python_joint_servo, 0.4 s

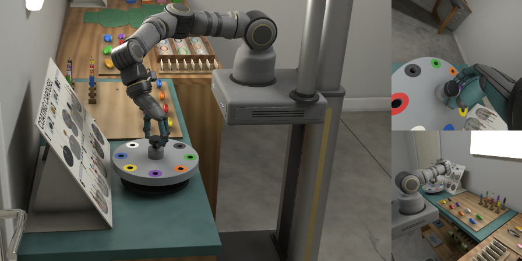R joints -3 80 80 64 -45 67 -67, 406 399 116, 3 -1 -100, -57 82 -2, 42, tips 13 12 105, 18 67 106, 3 67 105. Torso joints 582. Base. Camera 529 1759 785, -15 -89 -43, -99 14 5
arm.servo_j([-0.057, 1.397, 1.396, 1.123, -0.779, 1.176, -1.162])
arm.gripper.move(0.042)
arm.move_thumb(0.013, 0.012, 0.105)
arm.move_index(0.018, 0.067, 0.106)
arm.move_middle(0.003, 0.067, 0.105)
torso.move(0.582)
base.move(0.000, 0.000, 0.000)

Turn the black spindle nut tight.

arm.servo_j([-0.261, 1.466, 1.416, 0.763, -0.744, 1.508, -1.549])
arm.gripper.move(0.043)
arm.move_thumb(0.013, 0.011, 0.105)
